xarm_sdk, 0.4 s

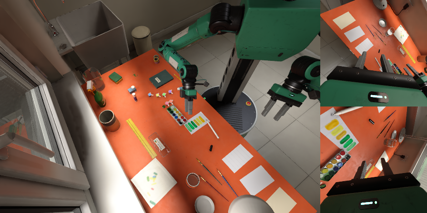R 454 -349 179, 71 11 -70, 63 35 69, 45. L 508 -15 331, 53 -27 -80, -9 -96 27, 44. Camera 904 -344 970, -49 -18 -85, -20 98 -8
right.set_servo_cartesian([453.7, -348.8, 178.9, 135.3, 10.3, 109.0])
right.set_gripper_position(345)
left.set_servo_cartesian([508.4, -15.2, 330.9, 161.7, -32.4, 4.8])
left.set_gripper_position(340)

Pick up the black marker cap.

right.set_servo_cartesian([480.7, -302.9, 151.3, 145.7, 21.0, 122.8])
right.set_gripper_position(307)
left.set_servo_cartesian([505.3, -20.6, 320.4, 166.5, -28.2, 13.2])
left.set_gripper_position(309)
